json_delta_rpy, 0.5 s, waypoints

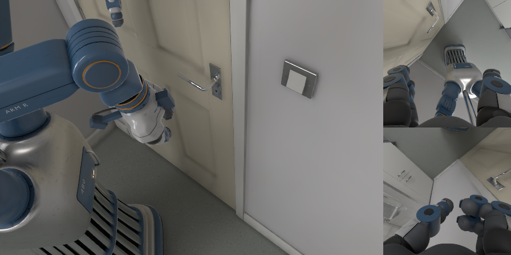R 500 -171 1332, 22 10 -97, -7 99 9, 6, tips 0 -1 114, 15 27 95, -15 27 96. L 423 146 1406, 0 0 -100, 0 -100 0, 115, tips 0 72 116, 15 -71 117, -15 -71 117. Camera 586 -533 1838, -5 58 -81, 99 -7 -11

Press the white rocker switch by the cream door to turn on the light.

{"right": {"position": {"x": 67.7, "y": 42.6, "z": -59.2}, "rotation": {"roll": 8.3, "pitch": -20.3, "yaw": 3.6}, "grip": 0.06, "thumb": {"thumb_x": 0.0, "thumb_y": -0.8, "thumb_z": 0.1}, "index": {"index_x": 0.0, "index_y": -0.4, "index_z": -0.1}, "middle": {"middle_x": 0.0, "middle_y": -0.1, "middle_z": 0.1}}, "left": {"position": {"x": 0.5, "y": 0.2, "z": -0.2}}}
